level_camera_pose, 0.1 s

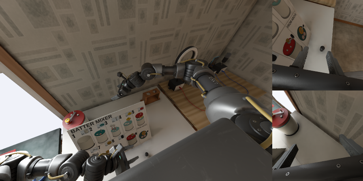R -141 518 458, -71 69 14, 20 0 98, 110. L -14 607 107, 68 63 37, 46 3 -89, 48. Base. Camera 741, 0 74 67, 100 0 0
R465630364429569514520500598110 L497652277568563537546503411048 B500500500

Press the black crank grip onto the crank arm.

L504662274568560542552502415048
